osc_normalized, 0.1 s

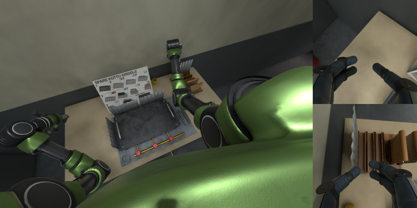R 703 -475 229, -8 -46 -88, -99 -8 14, 16, tips 0 -17 145, 12 16 146, -12 16 146. L 482 413 258, 32 30 -90, 57 -82 -8, 30, tips 0 24 145, 12 -23 147, -12 -22 147. Base. Camera 94 -26 845, 44 -19 -88, -39 -92 0

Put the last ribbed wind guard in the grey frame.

[0.037, -0.079, -0.023, -0.005, 0.008, -0.037, 0.75, 0.000, 0.000, 0.000, 0.000, 0.000, 0.000, 0.000, 0.000, 0.000, 0.000, -0.002, 0.001, 0.000, 0.000, 0.000, 0.53, 0.000, 0.000, 0.000, 0.000, 0.000, 0.000, 0.000, 0.000, 0.000, 0.000, 0.000, 0.000]
